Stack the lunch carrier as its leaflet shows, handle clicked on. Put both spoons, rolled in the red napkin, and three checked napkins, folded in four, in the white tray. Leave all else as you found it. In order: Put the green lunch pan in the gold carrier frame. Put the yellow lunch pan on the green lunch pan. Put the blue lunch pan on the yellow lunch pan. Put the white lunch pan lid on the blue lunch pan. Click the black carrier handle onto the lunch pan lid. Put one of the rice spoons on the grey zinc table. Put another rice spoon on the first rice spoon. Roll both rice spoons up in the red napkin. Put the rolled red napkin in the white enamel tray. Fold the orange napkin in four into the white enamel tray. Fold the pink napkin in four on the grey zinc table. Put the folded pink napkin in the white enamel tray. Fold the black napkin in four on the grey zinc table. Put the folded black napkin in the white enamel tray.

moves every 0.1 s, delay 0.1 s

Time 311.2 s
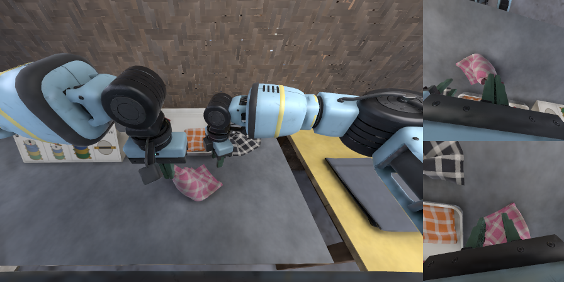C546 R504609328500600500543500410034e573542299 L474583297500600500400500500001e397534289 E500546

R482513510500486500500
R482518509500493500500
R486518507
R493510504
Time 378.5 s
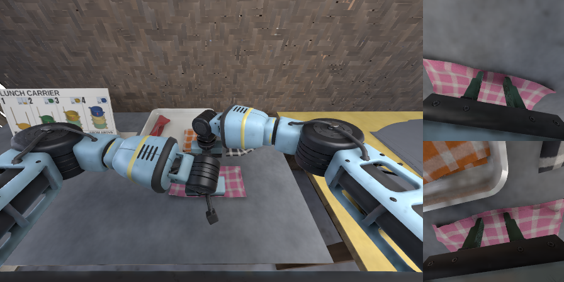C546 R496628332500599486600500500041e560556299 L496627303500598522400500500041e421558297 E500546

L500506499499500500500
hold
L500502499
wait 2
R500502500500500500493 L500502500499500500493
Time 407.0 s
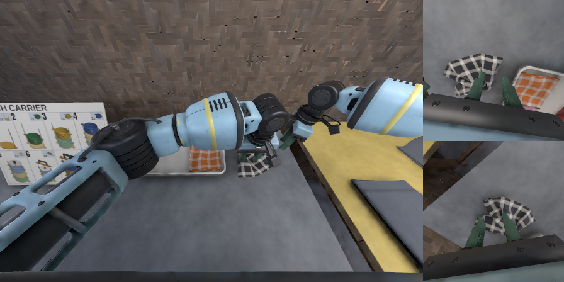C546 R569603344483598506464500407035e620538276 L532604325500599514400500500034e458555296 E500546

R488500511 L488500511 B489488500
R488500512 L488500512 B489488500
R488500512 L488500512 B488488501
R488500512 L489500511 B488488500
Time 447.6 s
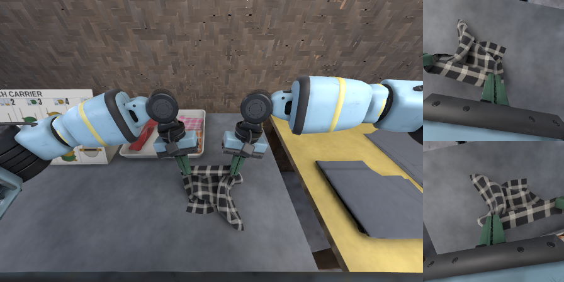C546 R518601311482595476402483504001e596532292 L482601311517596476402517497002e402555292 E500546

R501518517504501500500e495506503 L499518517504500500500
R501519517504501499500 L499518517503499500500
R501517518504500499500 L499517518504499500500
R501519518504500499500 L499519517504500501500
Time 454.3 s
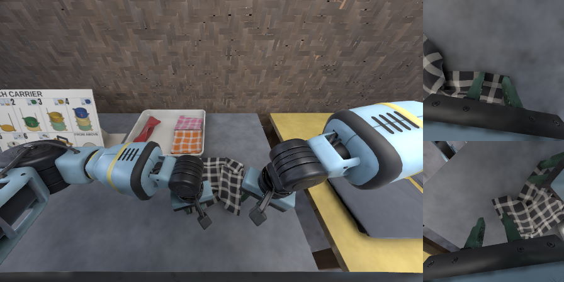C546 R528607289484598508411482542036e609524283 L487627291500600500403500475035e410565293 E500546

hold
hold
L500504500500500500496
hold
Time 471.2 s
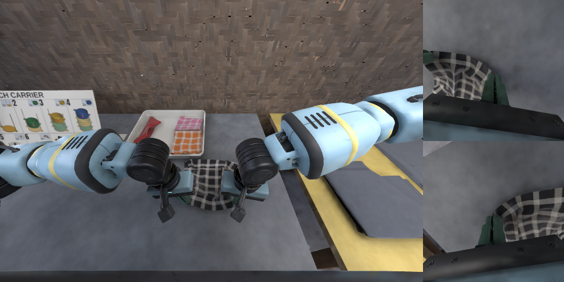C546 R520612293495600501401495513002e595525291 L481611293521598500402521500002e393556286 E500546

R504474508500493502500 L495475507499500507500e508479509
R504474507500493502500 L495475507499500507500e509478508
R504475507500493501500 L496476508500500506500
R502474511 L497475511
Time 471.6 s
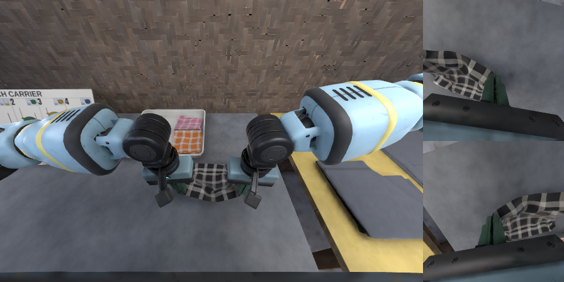C546 R522599296491600500400491503002e600520286 L479599296511599500401511500002e396546289 E500546

R501477512e502489495 L498477512500500502500
R501477514e500487495 L499477513
R501477514e500490496 L500477513
R501477513 L499477514
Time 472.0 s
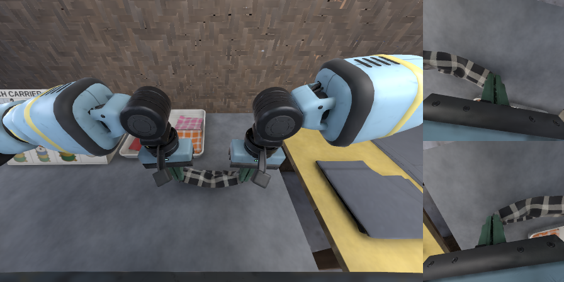C546 R523589302491600500400491501002e601515284 L478589302508600500400508500002e398541290 E500546

R501478513500500499500 L499477513
R501477514 L499477514
R500477514 L499477513
R500477513 L499477513500501501500
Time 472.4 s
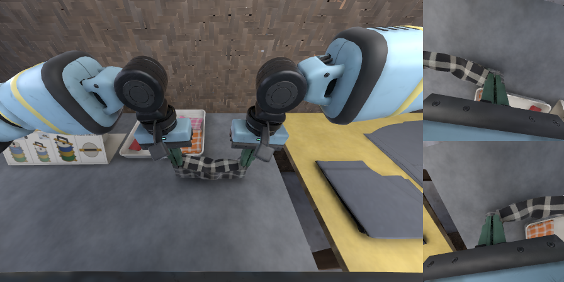C546 R523579307492600500400492501002e600513283 L478579308508600500400508500002e399536290 E500546

R501477513 L499477513
R501478514e494490498 L500477514
R501478513500500499500 L499478514
R500480513 L499480513
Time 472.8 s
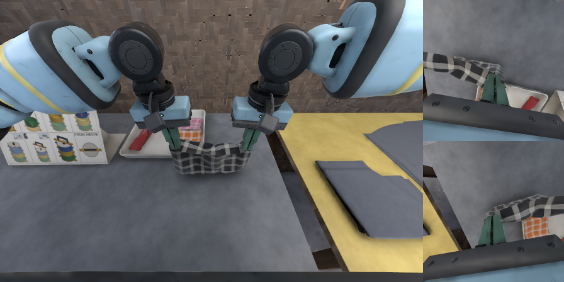C546 R524569313493600500400493501002e598509282 L477569313507600500400507501002e402532291 E500546

R500484513 L500483512
R500485512 L500485512e505490501
R500485512e497497500 L500485512e506489500
R500485512e494496500 L500485512
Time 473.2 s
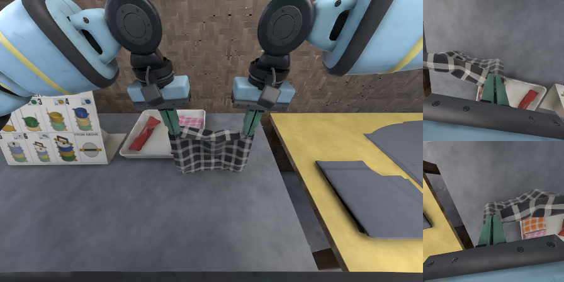C546 R524562319493600500400493501002e596508283 L477562319507600500400507501002e405528291 E500546

R501486512 L500486512
R501485512 L499485512
R500485512 L500485511e507485499
R500485512 L500485512e506481497
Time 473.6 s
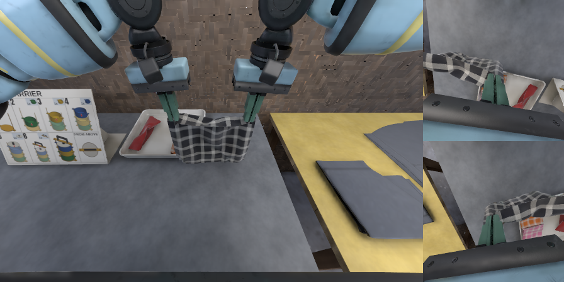C546 R524555324493600500400493501002e593505283 L477555324507600500400507501002e408523291 E500546

R500485511 L500485511e506483497
R500491507 L500492507e504493499
hold
hold
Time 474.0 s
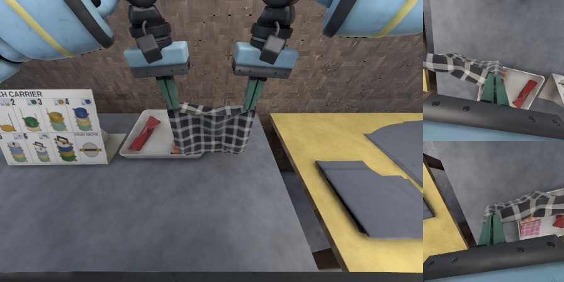C546 R524551328493600500400493501002e591504283 L477551328507600500400507501002e410519291 E500546

hold
hold
L500500500
hold
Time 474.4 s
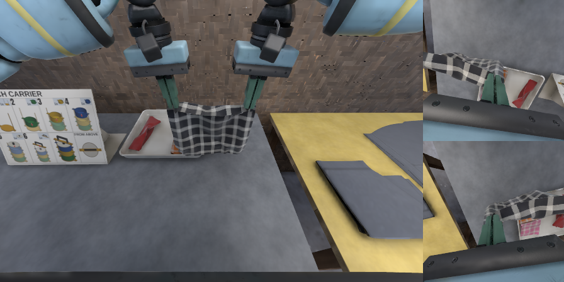C546 R524551327493600500400493501002e591504283 L477551328507600500400507501002e409519291 E500546

hold
hold
hold
hold
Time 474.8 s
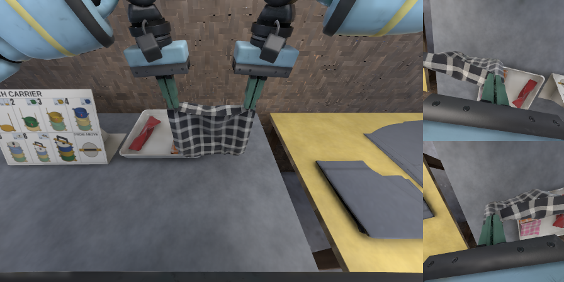C546 R524551327493600500400493501002e591504283 L477551328507600500400507501002e410519291 E500546

hold
hold
hold
R500507499501500500500 L500507499
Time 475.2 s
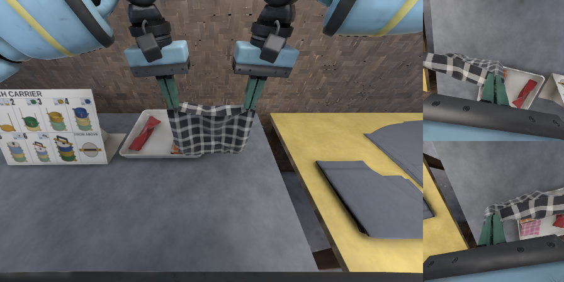C546 R524551327493600500400493501002e591504283 L477551328507600500400507501002e410519291 E500546

R500515498 L499514498501500500500
R501519497502500500500 L499518497502500500500
R501517497 L499517497502500500500
R501517497502500500500 L499518497502500500500
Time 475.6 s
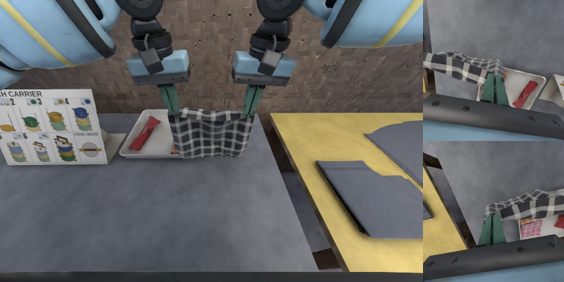C546 R524557326493600502400493501002e594507284 L477557326507600502400507501002e407523291 E500546

R501517497 L499517498502499500500
R501517497502500500500e506503499 L500517498
R500517497e505502499 L499517497501500500500
R500516496501500500500 L499516496502500500500
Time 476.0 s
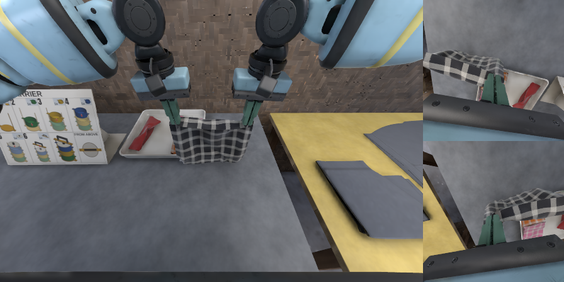C546 R525563325493600504400493501002e595509284 L477563326507600504400507500002e405525291 E500546

R500515496501500500500 L499514496
R500514496 L500514495
R501513495501500500500 L501513495
R500513495 L500513496501500500500
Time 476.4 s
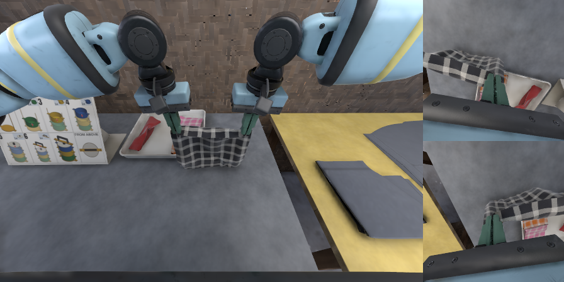C546 R525571324493600506400493500002e597511284 L477571323507600506400507501002e402529291 E500546

R500513494 L500514495
R500514492 L500514492
R500514488 L500514488
R500513486 L500514486e495503498
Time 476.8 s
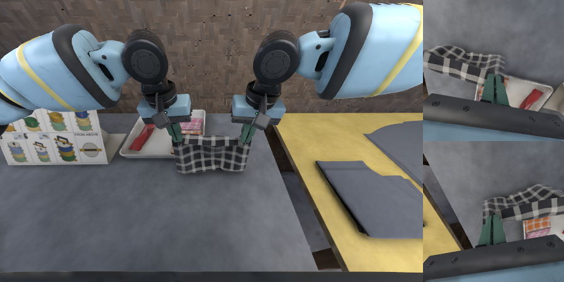C546 R525576321493600507400493500002e598513285 L477576321507600507400507501002e401532290 E500546

R500513486e504500498 L500514486
R500514486 L500513486499500500500
R500513487 L500514486
R500515486499500500500 L500515486
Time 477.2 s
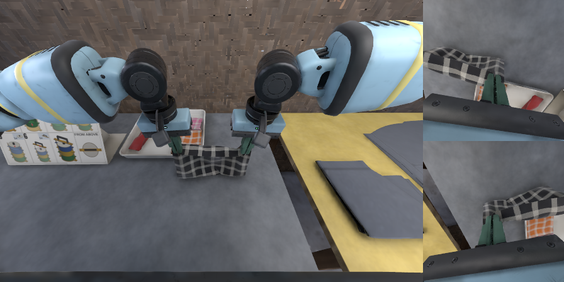C546 R525581315493600507400493500002e600514284 L477582315507600506400507501002e399533290 E500546

R500514486 L500513487
R500514486 L500514486499500500500
R500514486499500500500 L500514486
R500515485498500500500 L500515486499500500500
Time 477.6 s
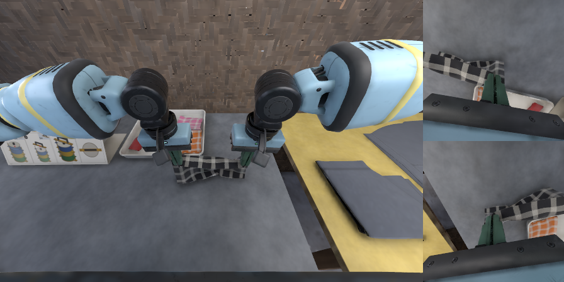C546 R525588308493600506400493500002e601516285 L477589308507600505400507501002e397537289 E500546

R500515485 L500515486498500500500
R500509491 L500510490
R500503497
hold
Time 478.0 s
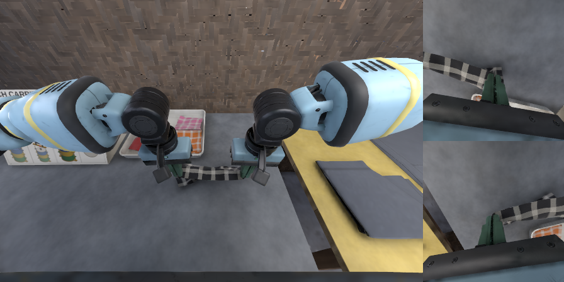C546 R524593304493600505400493501002e601518285 L477593304507600504400507501002e396540289 E500546

hold
hold
R500507493499500500500e500499500 L500506494
R500513487498500500500 L500513487499500500500
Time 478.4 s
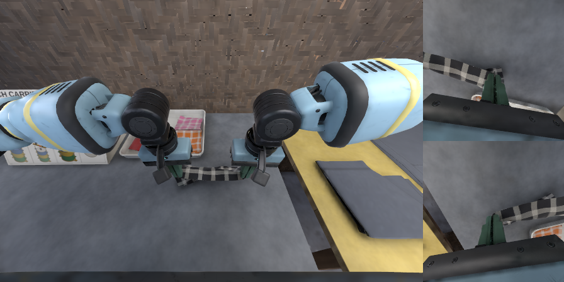C546 R524593304493600504400493500002e601518285 L477593304507600504400507501002e396540289 E500546

R500516484498500500500 L500517483498500500500
R500516484498500500500 L499517484498500500500
R500516484498500500500 L500517484498500500500
R500516483498500500500 L500516484498500500500
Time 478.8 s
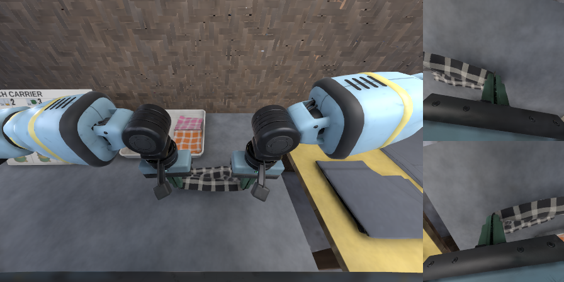C546 R524599297493600502400493501002e601520286 L476600297507600502400507500002e396543289 E500546

R500517484498500500500 L500516484498500500500
R500516484498500500500 L500516484498500500500e500506500
R500514485498500500500 L500515486498500500500
R500513486498500500500e498506503 L500513486498500500500
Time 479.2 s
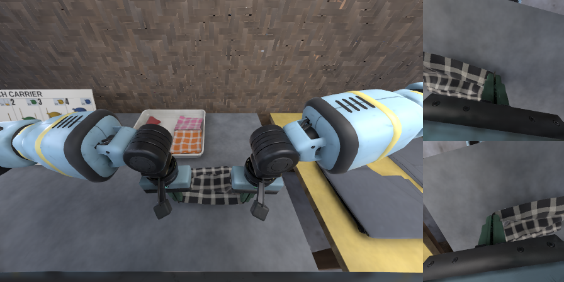C546 R524607289493600498400493501002e600524288 L476607290507600498400507500002e395547288 E500546

R500513487497500500500e498505503 L500512487497500500500
R500513487e498505503 L500513487
R500512488498500500500 L500513487498500500500
R500512488497500500500 L500512487497500500500
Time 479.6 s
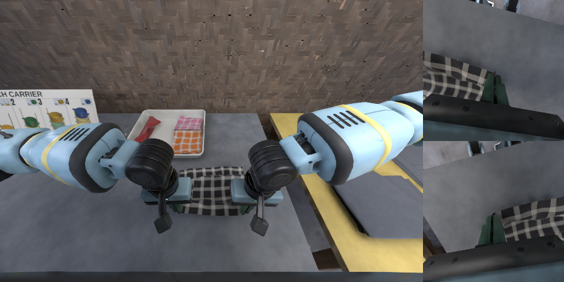C546 R524613284493600495400493501002e599527289 L476613284507600495400507500002e396551288 E500546

R500512487 L500512488
R500513487498500500500 L500513488498500500500
R500513487498500500500 L500513487497501500500
R500512488497500500500 L500512488
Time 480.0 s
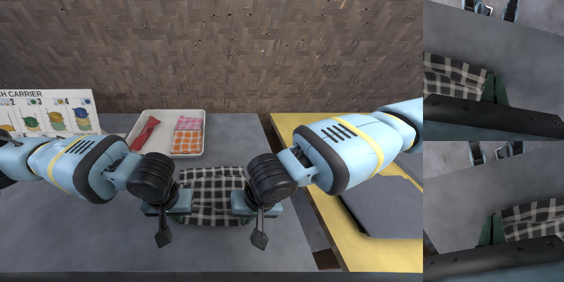C546 R524617279493599492400493501002e598530290 L476617279507599492400507500002e396554288 E500546

R500509489 L500510489498500500500
R500507491498500500500 L500507491
R500505492498500500500 L500505492498500500500
R500505492 L500505492
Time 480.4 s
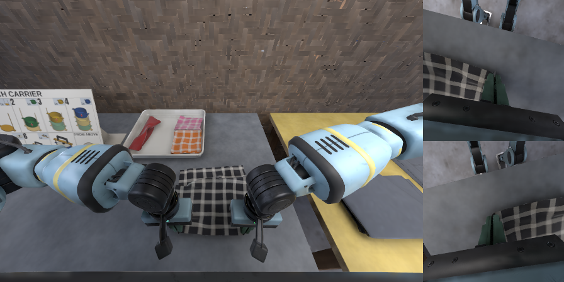C546 R524622274493599489400493502002e597533291 L476622275507599489400507500002e396557288 E500546

R500505492499500500500 L500505492498500500500
R500505493498500500500 L500505492
R500503495 L500503495
hold
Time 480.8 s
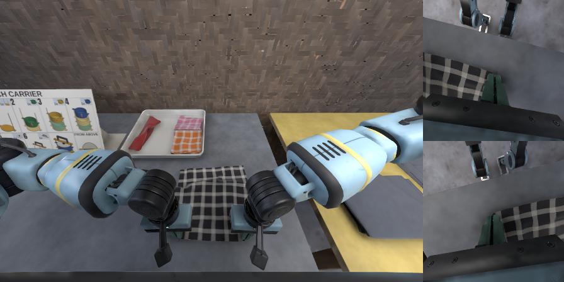C546 R524624271493599486400493502002e597536292 L476624271507599486400507500002e396560287 E500546

hold
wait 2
R500500497499500500500 L500500497498500500500
R500500494497500500500e499500500 L500500494497500500500
R500500493496500500500e500500500 L500500493496500500500
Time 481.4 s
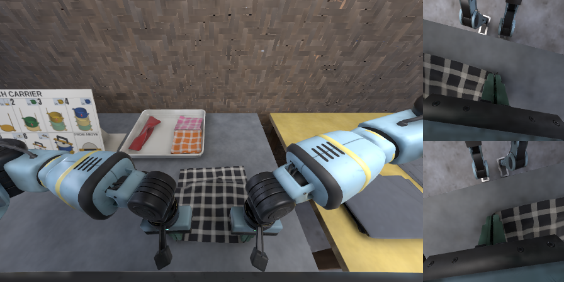C546 R524624270493599485400493502002e597536292 L476624270507599485400507500002e396560287 E500546

R500500493496500500500 L500500493496500500500
R500500493497500500500 L500501493496500500500
R500499493497500500500 L500500493497500500500
R500500493496500500500 L500499493497500500500
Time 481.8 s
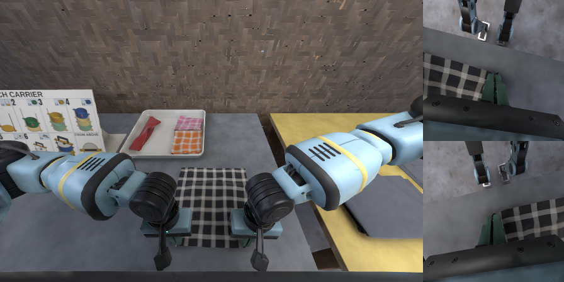C546 R524624267493598480400493502002e597537292 L476625267507598479400507499002e396561287 E500546

R500500494496500500500 L500499494497500500500
R500500496 L500500496
L500500498499500500500
hold
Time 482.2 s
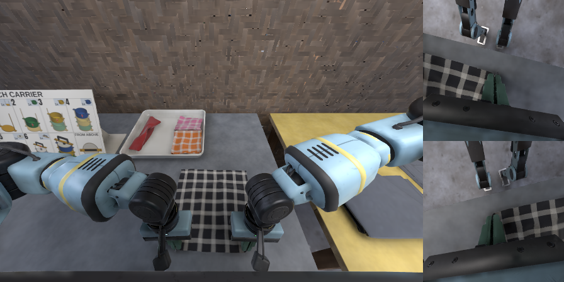C546 R524624265493597476400493502002e597538292 L476624265507597476400507499002e396562287 E500546

hold
R501500500500500500522 L499500501500500500522
R502499501500500500524 L498499501500500500524
R503494503501500500500 L498494502
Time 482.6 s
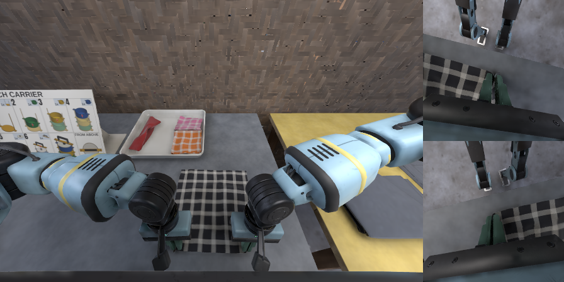C546 R525624265493597476400493502002e597538292 L476624265507597476400507499022e396561287 E500546

R502488505501500500526 L498489504501500500506
R502486505501500500500 L498486506502500500500
R502486505502500500511 L498486506502500501500
R502486506e504485497 L498486506
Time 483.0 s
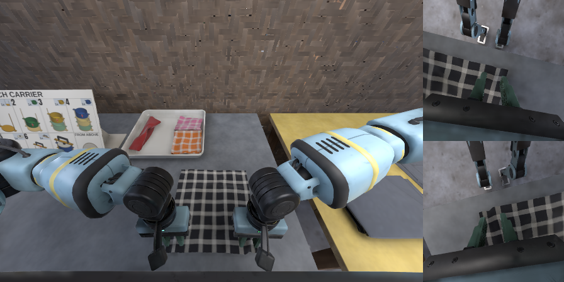C546 R526619267493597478400493502030e600534290 L475619267507597478400507499028e395558287 E500546

R502487506501500500500e503487496 L498486505501500500500e498488501
R501492503501500500500 L499491503
R500496501
L500502499500500500500
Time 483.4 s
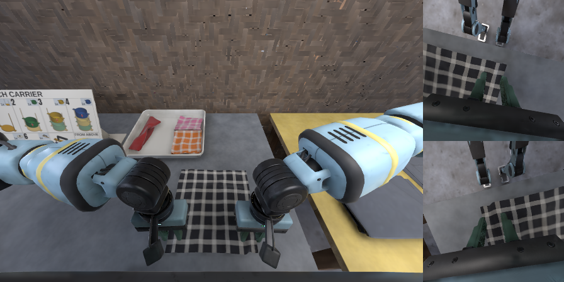C546 R526615268493598479400493502030e601530289 L475615269507597479400507499028e394554287 E500546

hold
hold
R501496505501492500500 L499496506501507500503
R503493511503485500500 L498493511503515500504
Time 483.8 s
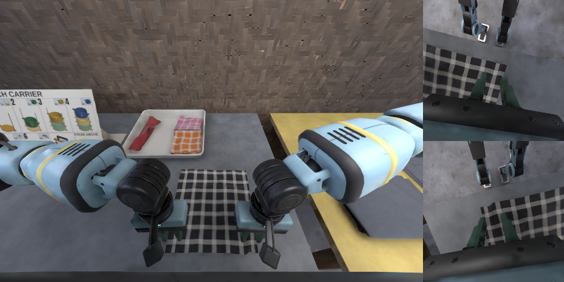C546 R526614269494598480400493498030e601530289 L474614269506598480400507503029e394554287 E500546

R504492513504482500500 L498491513504518501500
R504492512504482499503 L498491512504518501500
R504491512503483499500 L498491512503517500500
R503491513503483500500 L498492512503517500500
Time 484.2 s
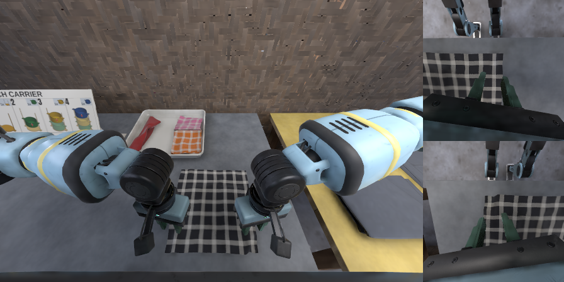C546 R528610274499599484404495472033e600527289 L474610275501599484405506529032e396550289 E500546

R504491513504482500500 L498492513504518500500
R504491513504482500500e499489497 L498491513504518501503
R503491513504482500500e499490498 L499491513504518501500e504488503
R503492512504482499503 L499491512503518500500
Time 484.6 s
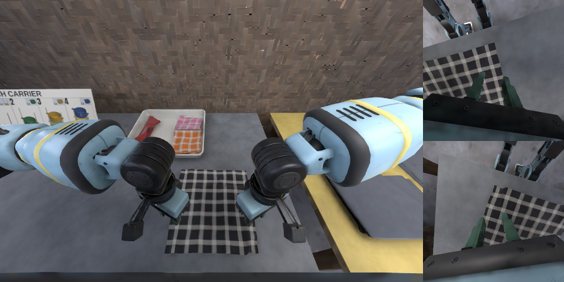C546 R530606280503599490415497447033e600523287 L473606280497599490416503554035e398546290 E500546

R503491513504483499500 L499490513504517500500
R504493512503483500500 L498493512503517501500
R503493511502482501500 L499493511503518500500
R503495509501483501500 L499495509501517499500
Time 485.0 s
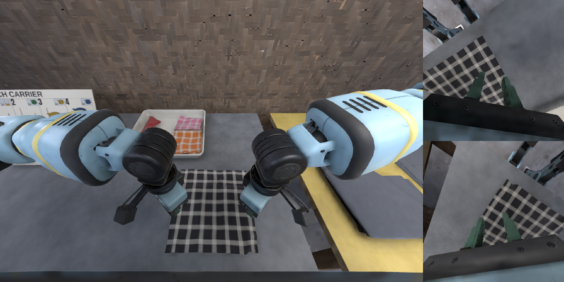C546 R531603285504600495432499427036e602522286 L472603285495600495433500574035e398544290 E500546

R502496508501483501500 L499496509501517498500
R501496508501483501500 L499496509501517498500
R501497508501483501500e503498498 L499496509501517499500
R502497508501483502500e503499497 L499496509501517499503
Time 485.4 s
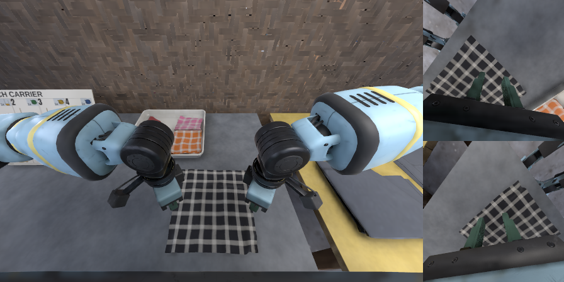C546 R532602289504600497453499412036e603522286 L472602289497600497454501589035e397543289 E500546

R503496508501482502500e506499496 L500496509501518499500
R502496509501482501500 L500496509501518498500
R502496508500483501500 L499497508500517498500
R502496508500483501500 L499497508500517499500e498496499
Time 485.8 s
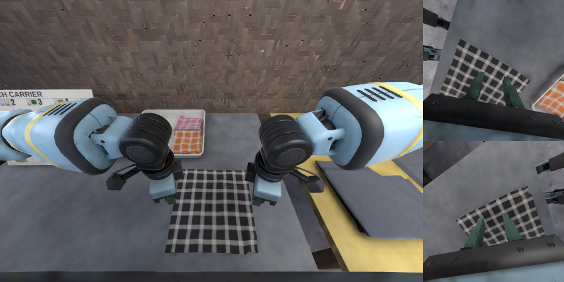C546 R533600292502600499478499403036e605522284 L472600293499600499479501598038e395543289 E500546

R502496508501483502500 L499496509501517499500e499496499
R502496508501484502500 L500496508501516499500e499497499
R501498505501490501500 L500497505500510499500
R500500501500496500500
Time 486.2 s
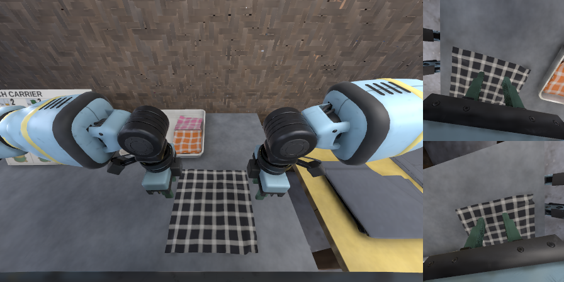C546 R533598295500600500499500400036e607523283 L472598296500600500500500600038e395541288 E500546

hold
hold
R500512501 L499512500
R499524502 L498525501
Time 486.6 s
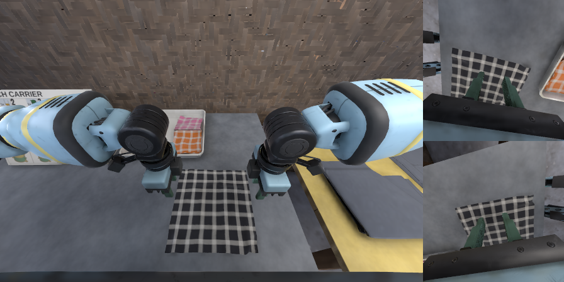C546 R533600295500600500500500400036e607524284 L472600296500600500500500600038e395542288 E500546

R499530502 L498531501
R499528502e494513507 L499529502501500500500
R499528501e495512506 L499529501e500508500
R499528501e495514506 L498529501e500514499
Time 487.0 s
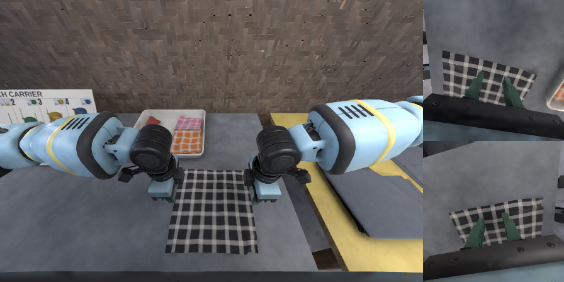C546 R533613296500600500500500400036e605530287 L471613296500600500500500600038e395549288 E500546

R500529501e496518505 L498528501
R500528502e495515505 L498527501
R500522501e495511504 L499521501
R500515500e499510502 L500515500
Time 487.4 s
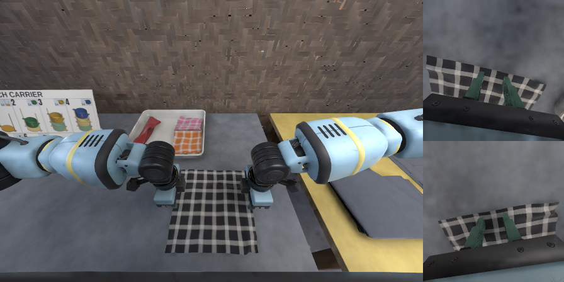C546 R533624296500600499499499400036e603536289 L470624296500600500500500600038e395555287 E500546

R500509501e499506501 L501510500
R500510500 L500511499
R500506500 L499506500
R500503500
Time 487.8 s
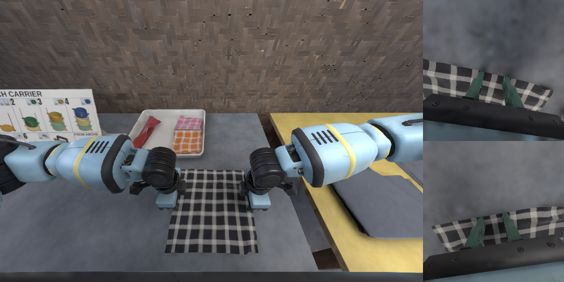C546 R533627297500600500500500400036e602539289 L470627297500600500500500600038e395557288 E500546

hold
hold
R500503500500500500496 L499504500500500500493
hold
hold
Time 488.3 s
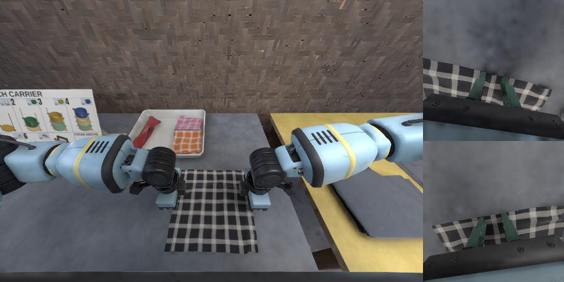C546 R533627297500600500500500400032e602539290 L470627297501600500500500600031e395557288 E500546

hold
R500503500500500500494 L499503501500500500496
hold
hold
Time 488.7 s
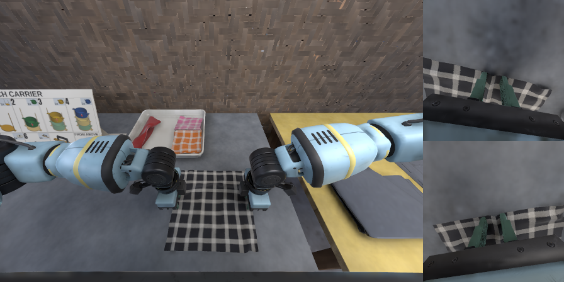C546 R533627297500600500500500400027e602539290 L470627297501600500501500600027e395557287 E500546

hold
R500503500500500500496 L500504500500500501495
hold
hold
hold
